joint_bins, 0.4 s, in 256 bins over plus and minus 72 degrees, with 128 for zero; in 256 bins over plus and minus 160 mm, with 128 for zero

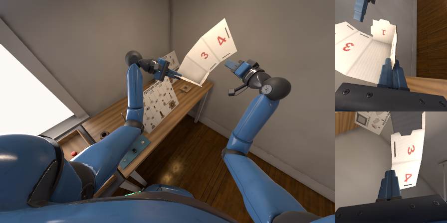R joints 9 37 126 36 -82 25, 648 -173 547, 89 45 -11, -31 76 57, 0. L joints 4 45 104 67 -105 78, 613 53 477, 25 -88 -42, -44 28 -85, 5. Torso joints 685. Base. Camera 105 14 806, 62 12 -77, 18 -98 0

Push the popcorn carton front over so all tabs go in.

140 129 96 176 155 94 1 128 128 128 128 128 128 0 128 128 128 128
